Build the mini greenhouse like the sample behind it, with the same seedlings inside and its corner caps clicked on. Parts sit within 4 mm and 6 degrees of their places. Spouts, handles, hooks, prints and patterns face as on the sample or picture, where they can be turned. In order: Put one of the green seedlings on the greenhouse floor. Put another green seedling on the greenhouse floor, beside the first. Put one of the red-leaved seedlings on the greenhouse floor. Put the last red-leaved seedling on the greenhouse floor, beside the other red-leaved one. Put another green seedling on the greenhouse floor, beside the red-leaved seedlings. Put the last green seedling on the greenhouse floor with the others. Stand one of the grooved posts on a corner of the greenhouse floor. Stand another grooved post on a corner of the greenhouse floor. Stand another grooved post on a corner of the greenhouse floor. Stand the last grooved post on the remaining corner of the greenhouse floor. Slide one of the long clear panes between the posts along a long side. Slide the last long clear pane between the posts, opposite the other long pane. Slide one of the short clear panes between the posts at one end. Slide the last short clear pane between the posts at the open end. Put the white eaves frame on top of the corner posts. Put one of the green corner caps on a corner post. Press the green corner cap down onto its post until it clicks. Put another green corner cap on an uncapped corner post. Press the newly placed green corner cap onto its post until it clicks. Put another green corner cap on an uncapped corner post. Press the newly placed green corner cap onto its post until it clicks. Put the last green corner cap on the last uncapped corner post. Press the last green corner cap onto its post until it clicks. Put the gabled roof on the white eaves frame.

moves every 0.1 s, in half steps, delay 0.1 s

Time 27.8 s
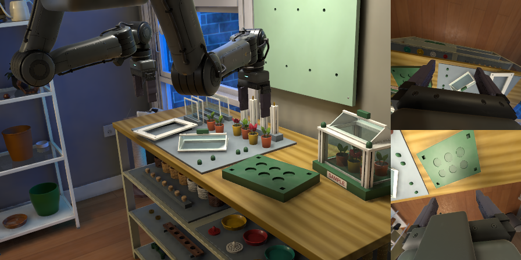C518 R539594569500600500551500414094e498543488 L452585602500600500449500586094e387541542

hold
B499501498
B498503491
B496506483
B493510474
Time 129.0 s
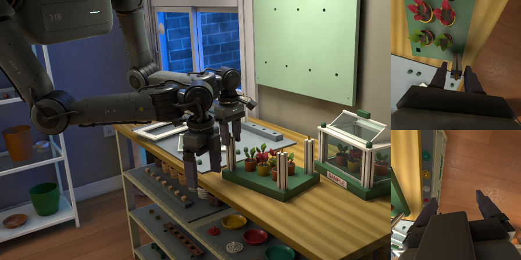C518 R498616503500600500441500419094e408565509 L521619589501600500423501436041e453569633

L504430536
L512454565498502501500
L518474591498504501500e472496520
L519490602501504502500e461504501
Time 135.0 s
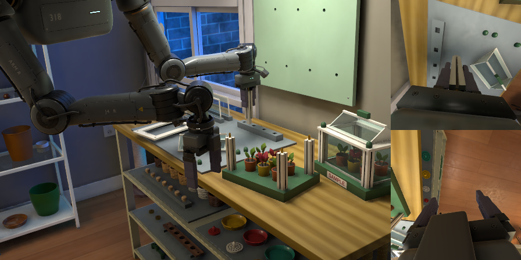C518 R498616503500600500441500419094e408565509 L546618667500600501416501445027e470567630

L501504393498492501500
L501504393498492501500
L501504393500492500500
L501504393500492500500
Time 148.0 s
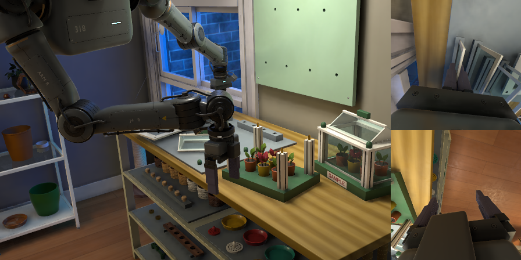C518 R510624511500600500441500419094e420573517 L523637755500600500414500449007e492543680

R503454501e502460499 L500452500e501468493
R502448499e502458499 L500446500e501472488
R499456498e500460500 L500454500e502466495
R498464501e500462500 L498462501e501460502
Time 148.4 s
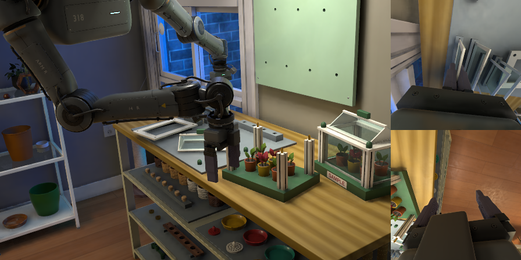C518 R511613510500600500441500419094e421564517 L523626755500600500414500449007e492535679

R499468503e500462500 L500466500e499458503
R500476500e500462500 L500474500e498450510
Le498468510
L501498502
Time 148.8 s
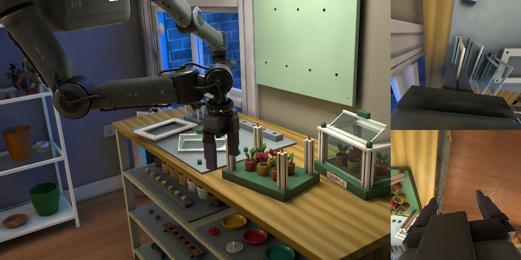C518 R511607511500600500441500419094e420557517 L523620755500600500414500449007e492526681

hold
hold
hold
L499472494501500502500
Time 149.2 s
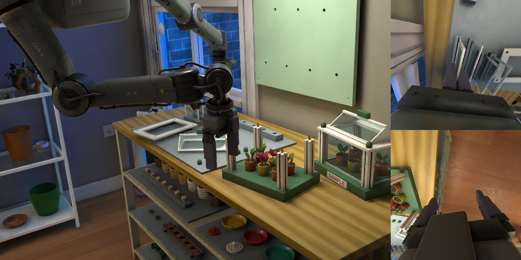C518 R511607511500600500441500419094e420557517 L523620755500600500414500449007e492526681

L499444480
R502498499 L507438450500498500500
L510442424
L513458404498498501500
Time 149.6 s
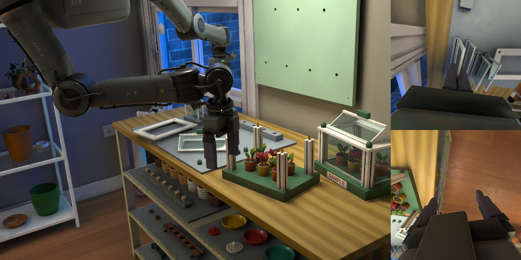C518 R511607511500600500441500419094e420557517 L523609748500600501414501448007e491542666

L514472395498498501500
L512484392498496501500
L513490389
L513492389497498499500
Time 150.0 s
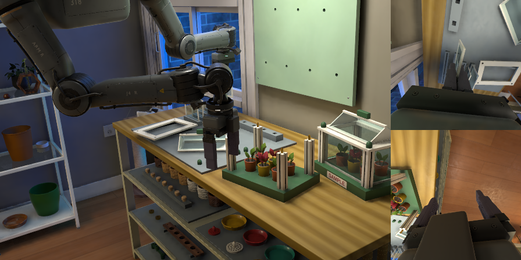C518 R511607511500600500441500419094e420557517 L526603725500600501416500446007e477553656

L512494392
L512494392498496501500
L511494390e443516479
L511494390e449518469
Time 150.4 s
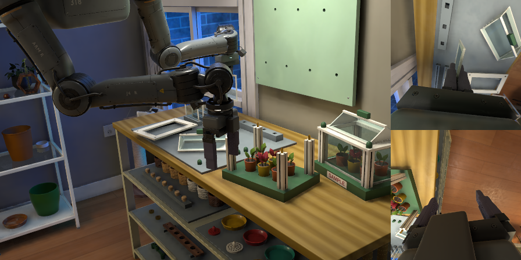C518 R511607511500600500441500419094e420557517 L529601702500600501417500445007e464557651

L510492388497496499500
L512492392e461506484
L511492395500496500500e470504484
L512492392
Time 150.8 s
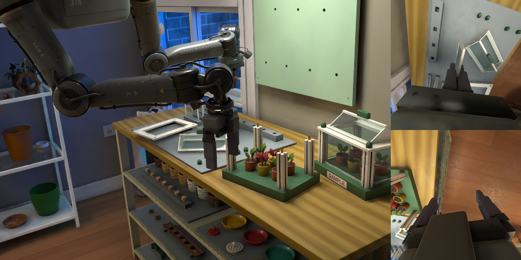C518 R511607511500600500441500419094e420557517 L532600678500600500418500443007e455559647

L512492392500498500500
L511492395498498501500
L511492395498498501500
L513492394500496500500
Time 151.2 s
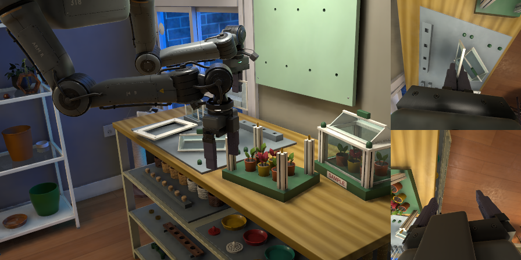C518 R511607511500600500441500419094e420557517 L534598654500600500419500441007e453559649

L513490394
L513490394497498499500
L513492394497496499500
L513492394
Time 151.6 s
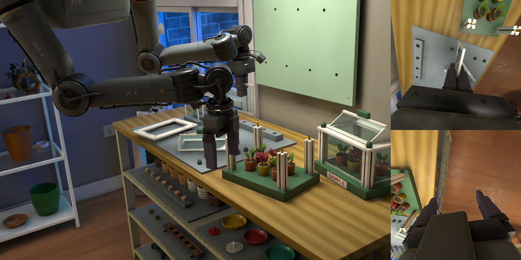C518 R511607511500600500441500419094e420557517 L537596630500600500420500439007e459558650

L513490394500498500500
L513490394500498500500
L513492394500498500500e547508464
L514492393500496500500e542512449
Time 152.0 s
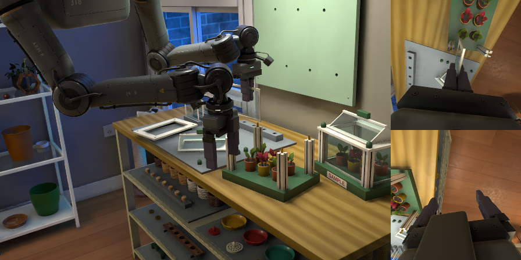C518 R511607511500600500441500419094e420557517 L540595606500600501422500438007e470559646

L514492391e542510444
L513490394498498501500e541506442
L514490395498498501500e541504438
L513490394499496498500e542500435
